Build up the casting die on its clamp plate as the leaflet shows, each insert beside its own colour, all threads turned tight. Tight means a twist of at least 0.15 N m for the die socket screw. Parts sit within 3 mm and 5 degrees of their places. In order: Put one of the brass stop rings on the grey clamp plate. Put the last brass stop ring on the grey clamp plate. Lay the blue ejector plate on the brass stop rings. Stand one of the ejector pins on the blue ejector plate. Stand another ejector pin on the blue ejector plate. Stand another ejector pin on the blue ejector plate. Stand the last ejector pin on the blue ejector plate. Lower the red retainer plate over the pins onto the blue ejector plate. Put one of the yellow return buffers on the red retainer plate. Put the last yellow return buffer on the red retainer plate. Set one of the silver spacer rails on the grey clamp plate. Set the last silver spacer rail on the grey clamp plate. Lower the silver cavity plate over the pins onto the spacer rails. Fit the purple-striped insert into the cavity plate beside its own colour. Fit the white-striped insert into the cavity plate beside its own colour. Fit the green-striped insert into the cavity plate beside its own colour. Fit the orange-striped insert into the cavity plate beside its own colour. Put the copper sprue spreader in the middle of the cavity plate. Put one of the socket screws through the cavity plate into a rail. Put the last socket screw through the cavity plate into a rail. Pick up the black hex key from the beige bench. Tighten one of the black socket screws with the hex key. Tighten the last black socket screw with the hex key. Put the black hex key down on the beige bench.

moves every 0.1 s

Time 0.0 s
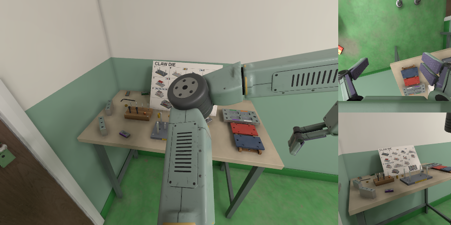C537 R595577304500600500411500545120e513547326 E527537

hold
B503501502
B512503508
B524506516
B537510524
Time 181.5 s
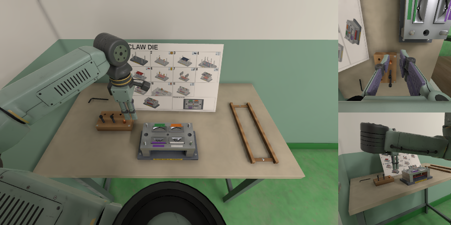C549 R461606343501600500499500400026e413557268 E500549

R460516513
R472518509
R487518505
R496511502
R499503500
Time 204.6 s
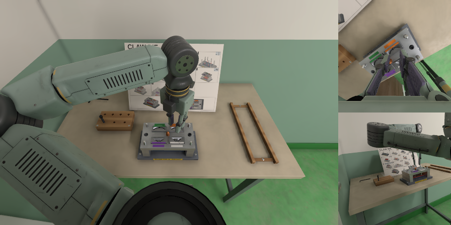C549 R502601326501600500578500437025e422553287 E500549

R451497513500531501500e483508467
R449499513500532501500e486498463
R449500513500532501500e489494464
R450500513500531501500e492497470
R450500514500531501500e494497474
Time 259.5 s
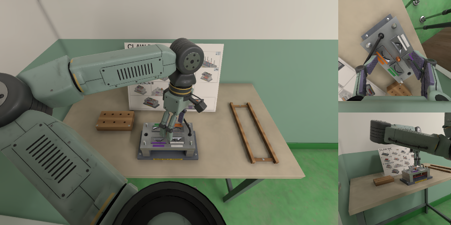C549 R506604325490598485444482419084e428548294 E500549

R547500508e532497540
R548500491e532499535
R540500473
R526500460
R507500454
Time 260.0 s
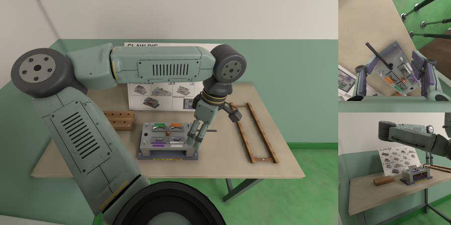C549 R525604314490598486444483419084e442544310 E500549

R490500454
R473500461
R460500474
R453500491e459512451
R452500508e464512450
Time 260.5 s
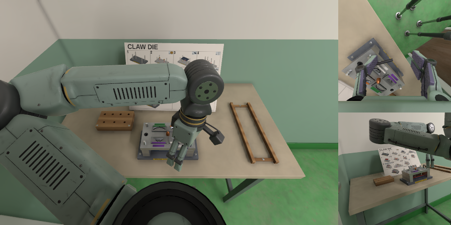C549 R507604300491599486444483419084e427547292 E500549

R461500526e478513469
R472501540
R489501548
R507500548
R525500540
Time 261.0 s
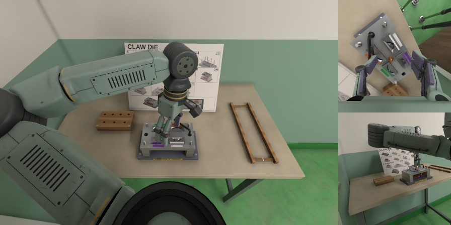C549 R501605322491598485444482419084e424552291 E500549

R538500528
R546500511
R547500493
R539500475
R528500463e516499514
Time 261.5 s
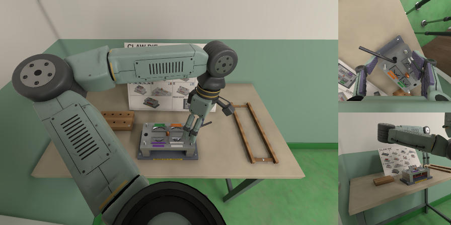C549 R524605319489598486444482419084e441547309 E500549

R512500457
R497500458
R485500464
R478501473
R475501481e476499472
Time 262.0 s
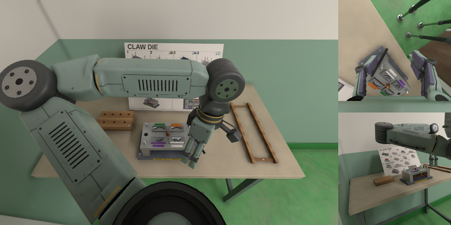C549 R520605301490599486444483419084e436548305 E500549

R477501489e478499473
R481500494
R484500497
R489500499
hold
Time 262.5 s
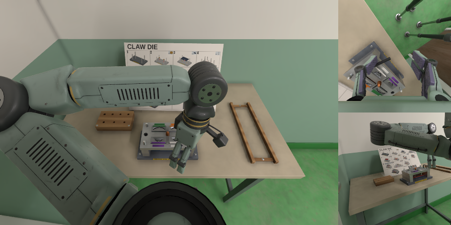C549 R512605298491599486443484419086e427549295 E500549

hold
hold
R502500501500499501460
R507498501500499501460
R507491501500499501460
R504485501500498501460
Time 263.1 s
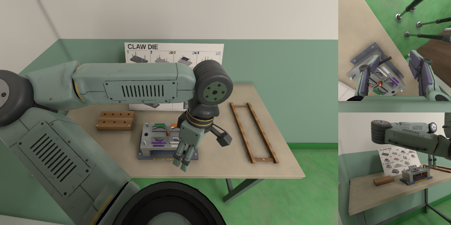C549 R514603298490599486444483419070e430547297 E500549

R501487502500495500460
R501493504500490500460
R501498507501480499464
R502501509503471499500
R502501511503464499500e493496487
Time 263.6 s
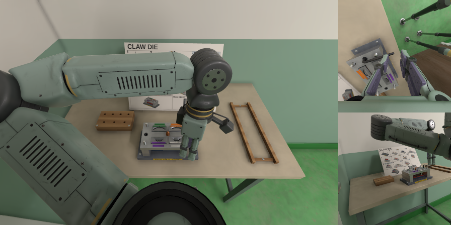C549 R514600301494599485463484408029e429542293 E500549

R502501513504460499500e493502490
R502501514504459500500e494507495
R502501514504458501500e497501495
R502501514503458501500e498500497
R502501513503459502500e500501502
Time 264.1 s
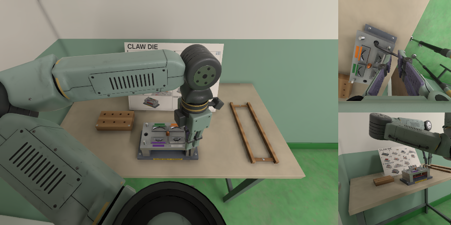C549 R516600309503600492544492411016e426543289 E500549

R502501513503458502500e502499503
R502501513503458503500e503499505
R502501513502460503500e505500508
R501501512502463503500e505501509
R501502509501472502500e505498506
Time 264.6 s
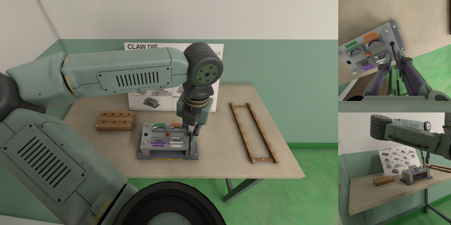C549 R517601316501600499594498466016e429543293 E500549

R501503505501482501500e503503506
R500508503501490501500e501513509
R500512501e499515508
R500509500
hold
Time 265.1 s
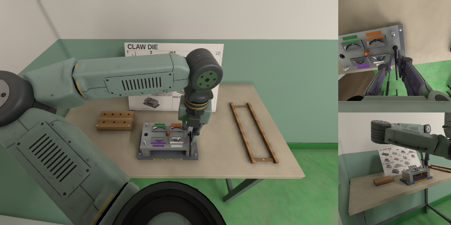C549 R517605317500600500599500483016e429548296 E500549

hold
hold
hold
R500500500500500500484
hold
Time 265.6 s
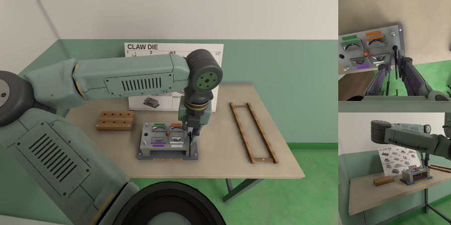C549 R517605317500600500598500483014e429548296 E500549

hold
hold
R499500499
hold
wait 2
R499496499500501500506
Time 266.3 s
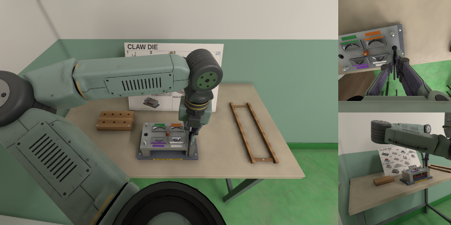C549 R517605317501600500599500483005e429548296 E500549

R499491499
R499480499500500501500
R497474500500499501500
R487476502500495502500
R474482502500489504500
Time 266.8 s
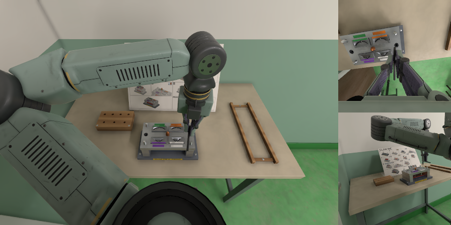C549 R515595317499600500599501486006e428543293 E500549

R461490503500484506500
R451497504499480508500
R446503505499478509500
R447507504499478509500e488499468
R448509504498478509500
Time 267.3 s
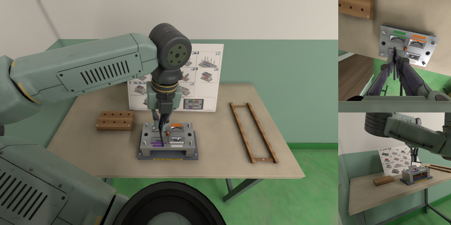C549 R489594319486599496597514522006e421541275 E500549

R447510505497478509500
R447510504497478508500
R447510504497478508500
R447510504496478508500
R448510504495479508500
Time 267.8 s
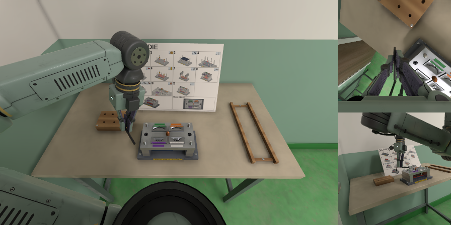C549 R460599322477596481576530558006e418540262 E500549

R448510504494479507500
R447510504494478506500e498504499
R447511505494478506500
R447512505493478506500
R448512504493479505500
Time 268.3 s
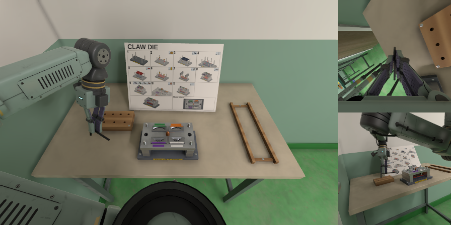C549 R434604324479590462547543577006e417542262 E500549

R450513504493479504500
R452516504493480504500e503503519
R454519504493482503500e503506522
R468521504495487502500
R482524502497493502500
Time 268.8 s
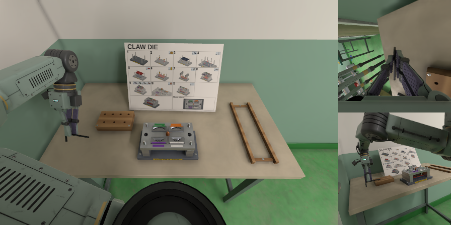C549 R407614325493582444512557581006e417547271 E500549

R492524502e500507508
R498523501e502500507
R500516501501500500500e502498504
R500510501
R500506500
